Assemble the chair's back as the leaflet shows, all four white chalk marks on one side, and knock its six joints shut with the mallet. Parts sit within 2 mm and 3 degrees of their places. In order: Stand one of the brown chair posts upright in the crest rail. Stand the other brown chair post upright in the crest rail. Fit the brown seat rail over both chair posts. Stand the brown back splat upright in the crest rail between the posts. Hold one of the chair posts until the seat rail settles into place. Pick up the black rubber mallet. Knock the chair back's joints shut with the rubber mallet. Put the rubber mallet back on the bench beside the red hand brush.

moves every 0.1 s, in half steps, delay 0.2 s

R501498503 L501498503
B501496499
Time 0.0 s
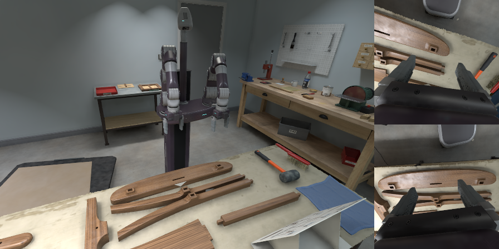C525 R483634513500600501586500551094e473525559 L556634525500600500586500551094e553537581

B504487496
B507474491
B510462487
L490500493 B513451483
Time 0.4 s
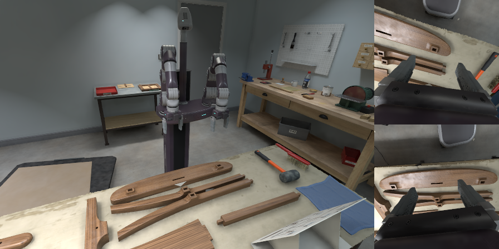C525 R479634511499600500587500550094e469525555 L552634521500600499587501550094e549537577

B516444481
B517440480
B516439479
B515442480
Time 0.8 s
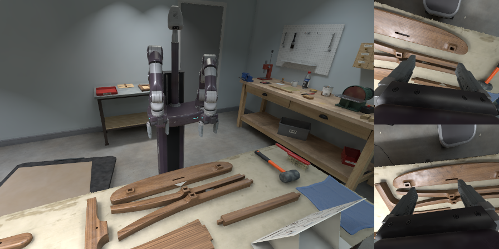C525 R455635494500600501589499545094e449525540 L529634501500600500589500545094e530537557

B514447482
B512456485
B509467488
B506480493
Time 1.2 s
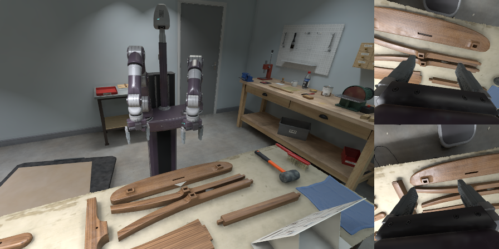C525 R431635480501600501592499540094e429525527 L505634482501600500592500540094e510537539

B502492497
hold
hold
hold
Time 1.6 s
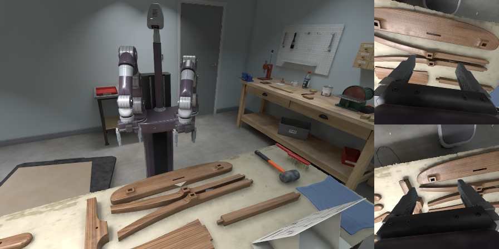C525 R427634477500600501592499539094e424525524 L501634479500600500592500539094e506537535

hold
hold
hold
hold
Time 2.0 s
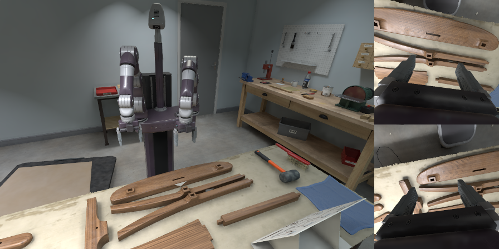C525 R427635477500600501592499539094e424525524 L500635479500600500592500539094e505537535

R506500502500502500474
R519514491503512499500
R535530478508524497500
R554544466511536496500
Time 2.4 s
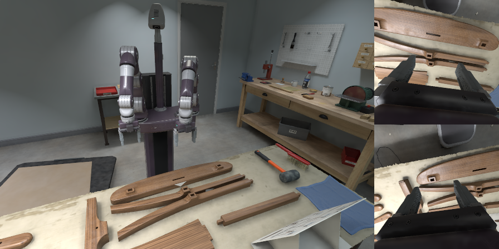C525 R428636476500600502594499535068e424526521 L500634479500600500592500539094e505537535

R565554460513544495500
R573558457514546493500
R573558457514548493500
R573558457514548493500
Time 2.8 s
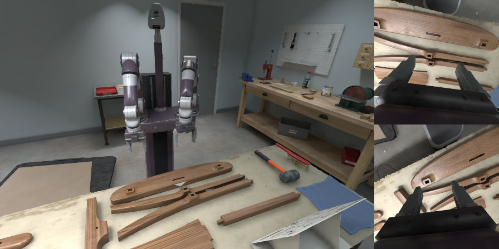C525 R441647468505599511600494506068e430534503 L500634479500600500592500539094e505537535

R574558455514548493500
R574560454512548492500
R574558454512548492500
R574558455512548492500
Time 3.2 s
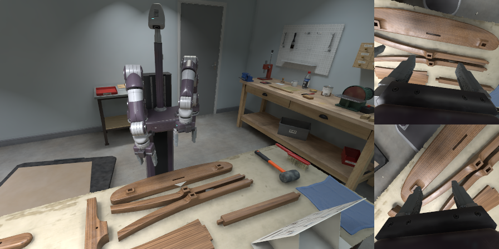C525 R456660458514597519595492470068e437548487 L500634479500600500592500539094e505537535

R574558454514550493500
R573558453514550493500
R573558451512548492500
R575558452512548492500
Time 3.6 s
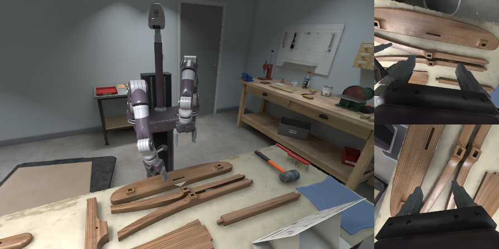C525 R472673448525594523578495438068e444564477 L500634479500600500592500539094e505537535

R573554453512548492500
R560546461509542493500
R548536469507532494500
R528520481504518495500
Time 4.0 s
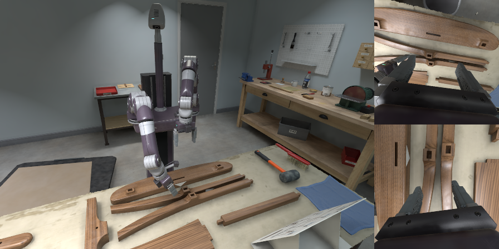C525 R486685438536591522553499415068e449581470 L501634479500600500592500539094e505537535

hold
R502498501498502499500
hold
hold
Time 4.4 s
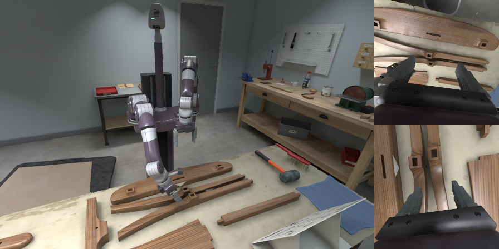C525 R490688436539590521546501411068e450586470 L500634479500600500592500539094e505537535

hold
hold
R499496502
hold
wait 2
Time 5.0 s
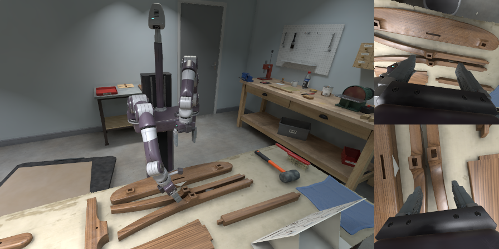C525 R490687436539590520546500411068e450586470 L500634479500600500592500539094e505537535

R505508504500500500480
R510520507
R514534508
R516540509
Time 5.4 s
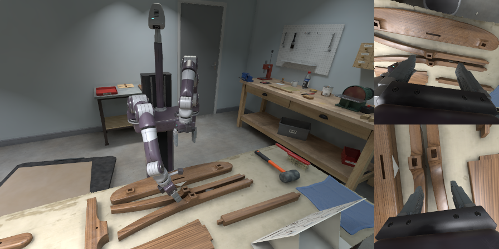C525 R491690436539590521546500411048e451588470 L500634479500600500592500539094e505537535

R518542510503502499500
R518542510
R519542511
R519540511
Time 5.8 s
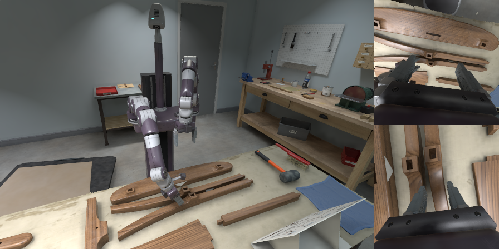C525 R494699438539589522546502411048e453597469 L501634479500600500592500539094e505537535

R518534510
R511526509
R507514505
hold
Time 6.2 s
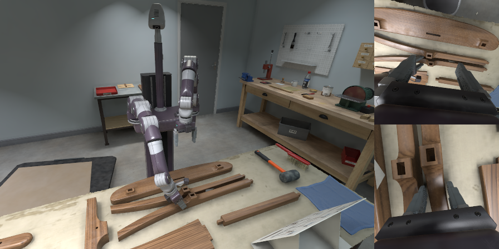C525 R498707440539589522545502411048e455604470 L501634479500600500592500539094e505537535

hold
R499498502500500500460
R499498502500500500460
R498498504500500500460
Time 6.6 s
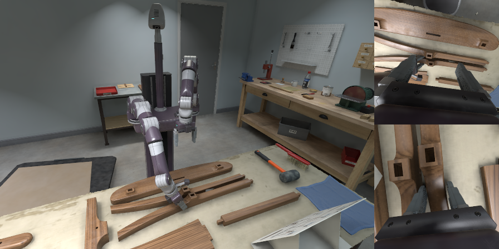C525 R498707439539589521546501411040e456605470 L501634479500600500592500539094e505537535

hold
hold
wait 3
R494468508497500507500
R490444513494500515500
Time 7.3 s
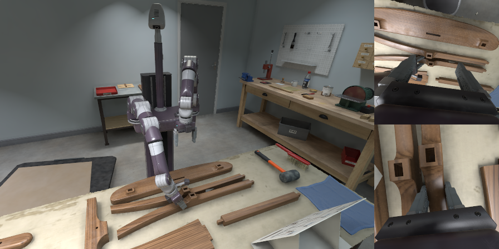C525 R498707440539589521546501411039e456604470 L501634479500600500592500539094e505537535

R494448508
R498470506
hold
R501488498
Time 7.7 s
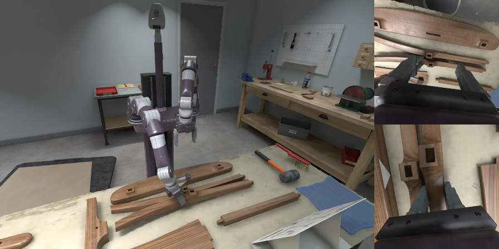C525 R497700441532593518545502411040e457594472 L501634479500600500592500539094e505537536

R502454501497500507500 L520508515499506497500
R501404503492500518500 L546520535499514493500
R506372507484498522500 L575532558499522491500
R513368510478496521500 L594544575500530489500
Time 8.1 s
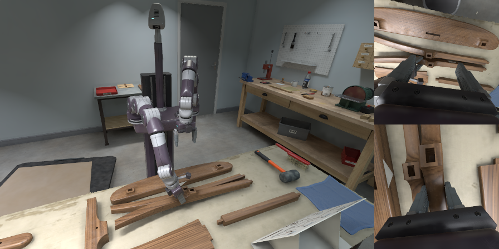C525 R497694441528595517545503411040e459585474 L503636480502600500593499536094e507536537

R518376510471494516500 L595552589499538491500
R519394511466490509500 L581556596499542497500
R519402511461486505500 L568556601497544501500
R520408513461484505500 L556554602496546505500
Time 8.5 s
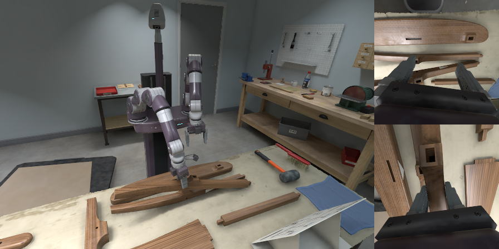C525 R499669443513599499548493412040e463562487 L522646496507600498599494513094e514535542

R526410516459482504500 L559554606493550501500
R530412517459482504500 L568550605491550492500
R533414519461480505500 L578544603490546483500
R533418519463480506500 L581536596492544477500
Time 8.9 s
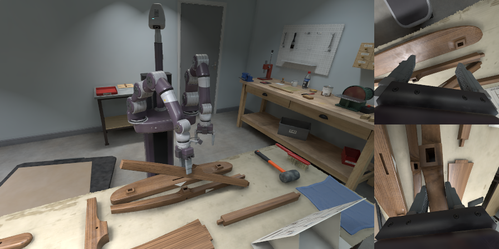C525 R504652445510595471559471424040e463548501 L535658518503600492598495478094e525537546

R528438516471482503500 L569522573496534479500
R517458512483488499500 L546510546498520484500
R511474505490492498500 L533502525498512488500e499512528
R510480502491494496500 L531500520501508487500e511504509
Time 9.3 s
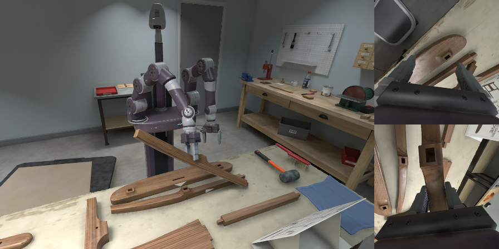C525 R510638448510586450570458442040e463543510 L550666535513598484586481453094e528544560

R511478505492494494500 L532502522503508488500e512502507
R509476510493494497500 L530502526501508487500e520504504
R507474509491494496500 L525504528500510489500e529502497
R509472508488492497500 L528504525500512489500e535504500
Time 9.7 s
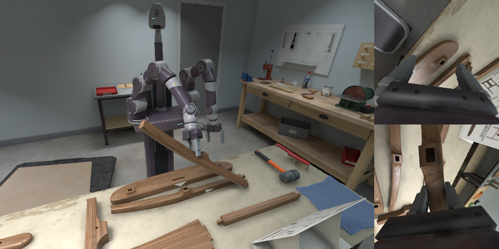C525 R512635448513583445572455448039e462542513 L556667538520597483581474447094e530545561

R521460511480484500500 L549506523496522483500e550512506
R534444517472478503500e503488529 L561508520490532478500e566518519
R545436522469474502500e504486532 L547508503481540483500e567522527
R546436524469472502500e501488529 L524504484475544492500
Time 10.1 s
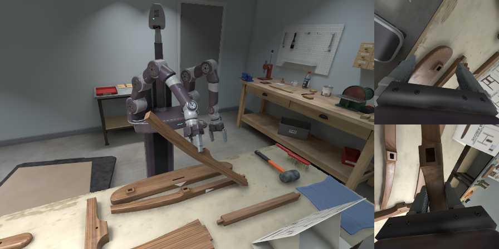C525 R516628450516575436578451461040e462540518 L565668543527594478570466437094e541547563

R543446523470470504500e500496526 L503502477477544499500
R543446521470468504500e499498522 L492498477478546499500
R547448522472468503500e498498519 L489500480479548498500
R549448523473468502500e499498517 L490500487481548494500
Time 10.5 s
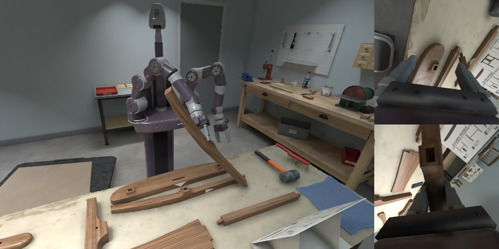C525 R526617454526560424586450491040e462539523 L570670541521587456545451425094e553551569

R550450521472466503500 L496502494483546488500
R550448521474466504500 L503504499486544483500
R550444521476466505500 L504504500486544481500
R552440520476466505500 L502504501485544478500
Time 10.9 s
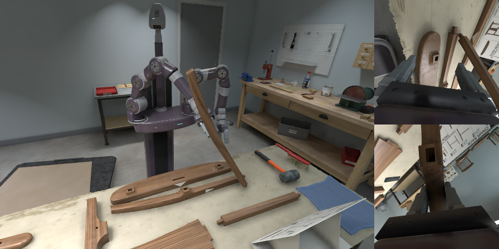C525 R538608459543546422587457523040e462538526 L569671538508580441515440421094e561556574

R554436521476464505500 L497506501485544478500
R556430522478464506500 L491508501487546479500
R555428524479464504500 L486508498487544479500
R553428525481464505500 L480506500485544480500
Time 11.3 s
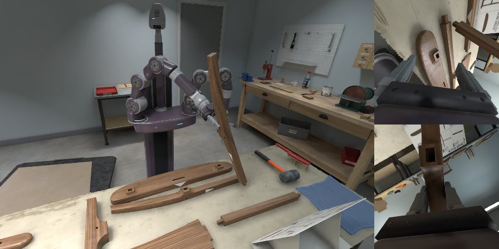C525 R550596463560537429580470552040e460537527 L570672538498573432479433429094e565562578

R551426528482462507500 L476506501485544480500
R546428535482462507500 L473506502486542483500
R539432547482462506500 L473506502487538486500
R531436559486462507500 L478504501490530489500
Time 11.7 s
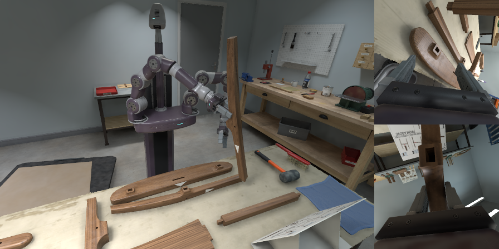C525 R562583468575534443564485576040e459535527 L566674538485567427448432448094e569568580

R522448570487462510500 L486502503494516493500
R518456580487460510500 L493498501
R518468586490460509500
R513476591492460509500
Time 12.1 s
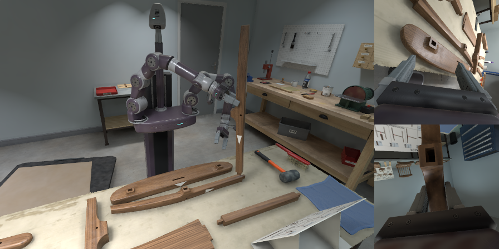C525 R568573481585537463540499592040e456534529 L562676538476564427435433463094e570570581

R500488587492460508500
R487492581496458505500
R473496573498456499500
R464498563499456497500 L496498500
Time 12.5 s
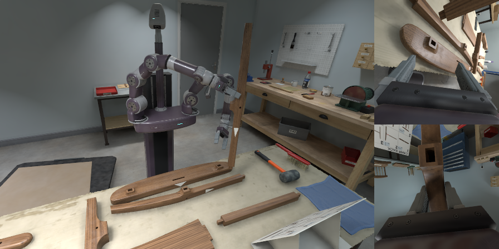C525 R570571499589543487510508599039e452537531 L563675538476564427436433463094e570570581

R465500550499456497500
R469502541500456500500
R479504528500464500500
R487502516501472498500
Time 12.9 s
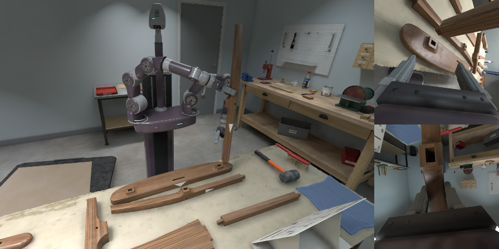C525 R564572512589543517477509597039e449540530 L562675538476564427436433463094e570570580

R492498508501484498500
hold
hold
hold
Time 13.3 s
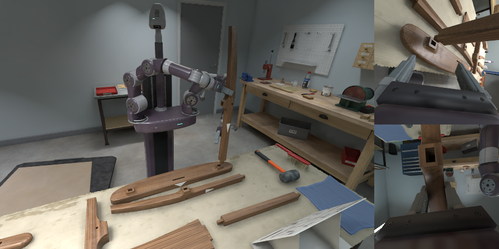C525 R562574515584544532461509591039e451541528 L563676538476564427436433463094e570570580

hold
R495492502 L497496501
R494492504 L495496502
L495496502
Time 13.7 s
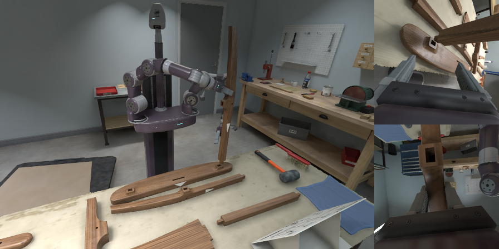C525 R562573515584544532461509591039e451541528 L562675538476564427436433463094e570570580

R493494501
R496494500
hold
R495496502
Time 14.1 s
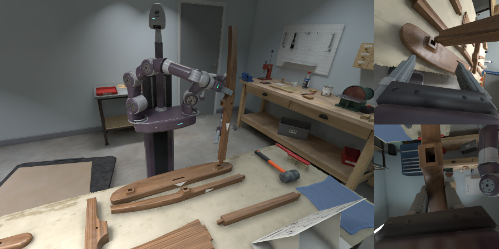C525 R561573515584543532461509591039e450541528 L562675538476564427436433463094e570570581

R495500502503500499500
R497506503
R497508503504500502500
R496504505
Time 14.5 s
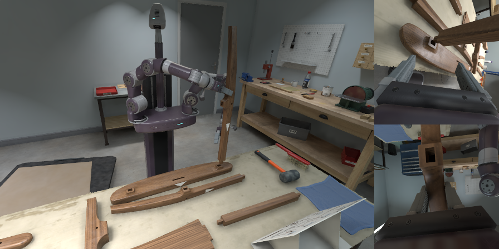C525 R561574515585542532461509592039e451542528 L562675538476564427436433463094e570570581

hold
R496494500
hold
hold
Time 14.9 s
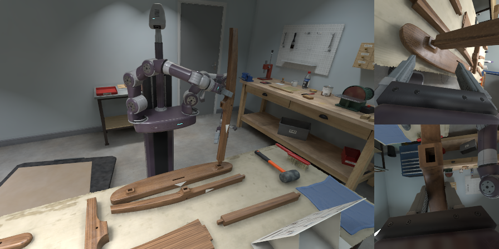C525 R562576516584543532461508592039e451542528 L562675538476564427436433463094e570570581

hold
hold
R494494504
R496494505
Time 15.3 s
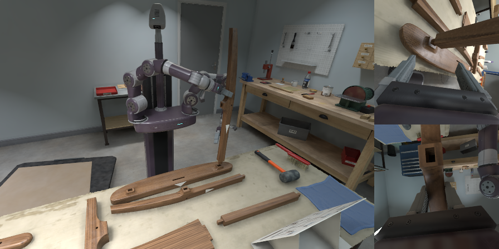C525 R562576515584543532461507592039e451542528 L562675538476564427436433463094e570570581

hold
R497496503
R496498500
R493500497
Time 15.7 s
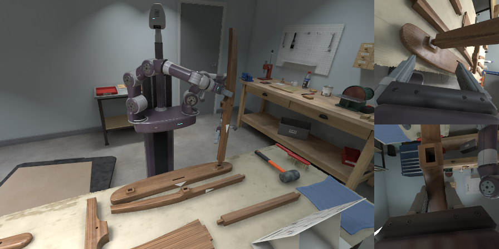C525 R562576516584544533461507592039e451542528 L562675538476564427436433463094e570570581

R490502493
R491502496
R493502497
R491502496
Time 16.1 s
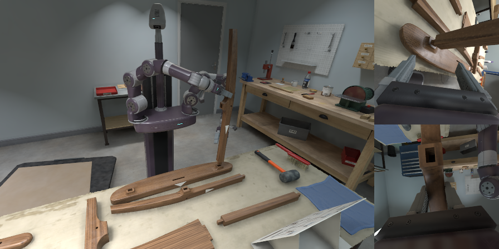C525 R561577515584544533461507592039e451542527 L562675538476564427436433463094e570570581

R490502493
R492502494500500500500
R492504494
R493506495
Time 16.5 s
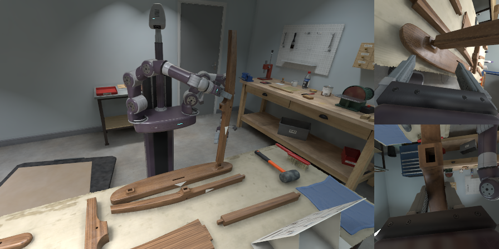C525 R560578514584543533461507592039e451542527 L562675538476564427436433463094e570570581

R497496501500500500500
R501496503
hold
hold
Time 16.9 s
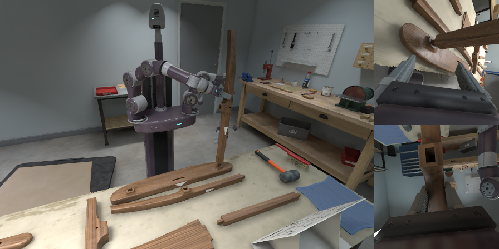C525 R560578513584543533461507592039e451542527 L562675538476564427436433463094e570570581

hold
hold
R496492498497500501500
R498486499
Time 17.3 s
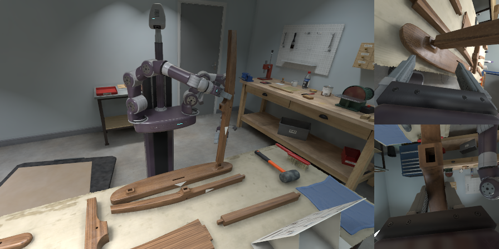C525 R560578513584543533461507592039e451542527 L562675538476564427436433463094e570570581

R502484501
R506484502502500496500
hold
hold
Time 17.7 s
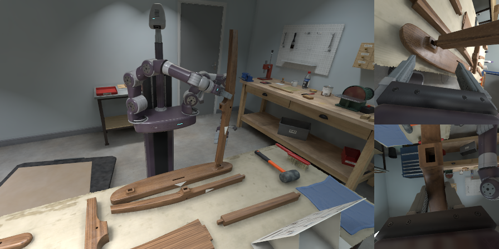C525 R561577513583545532460507592039e452542526 L562675538476564427436433463094e570570581

hold
hold
hold
hold
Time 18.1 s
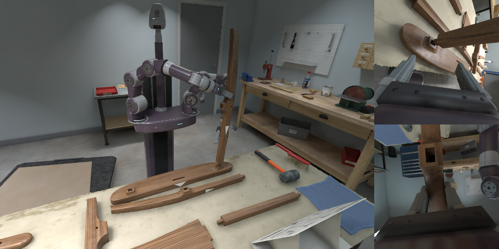C525 R561577513584544533461507592039e452542526 L562675538476564427436433463094e570570581

R497494503
hold
hold
R495496502
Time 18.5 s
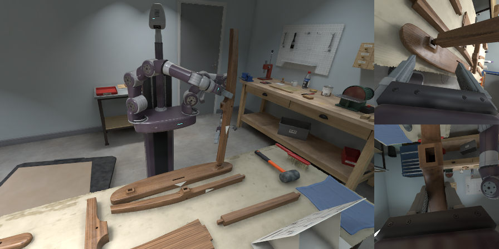C525 R561577513584544533461507592039e452542526 L562675538476564427436433463094e570570581

R495498502
R494498499
R494498499
R494500499
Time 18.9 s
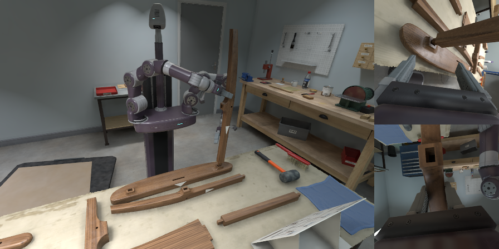C525 R561577513584544533461507592039e452542526 L562675538476564427436433463094e570570581

R494500499
R494500499
R496500500
R494502499
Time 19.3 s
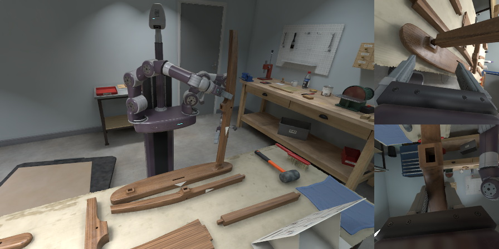C525 R561578513584544533461507592039e452542526 L562675538476564427436433463094e570570581

R494506498
R497496501
R501498503
hold
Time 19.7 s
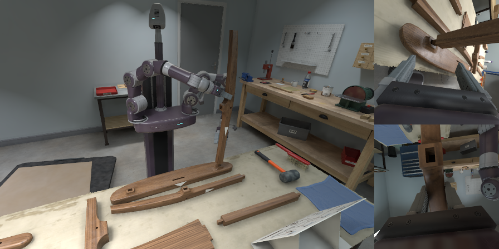C525 R560578512584543533461507592039e451542526 L562675538476564427436433463094e570570581

hold
hold
hold
R500494500
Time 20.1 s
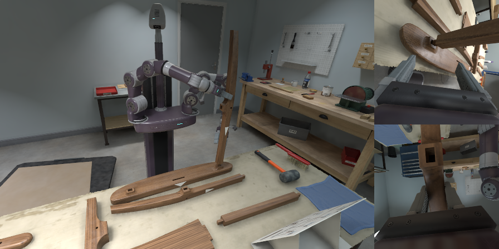C525 R561578513584544533461507592039e452542526 L562675538476564427436433463094e570570581

R502490501
R506486507
R510482513
R506486511
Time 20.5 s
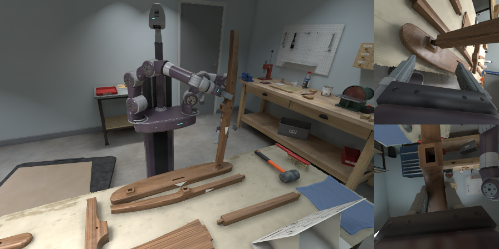C525 R562578513583544533461507592039e453542526 L562675538476564427436433463094e570570581

hold
hold
hold
hold
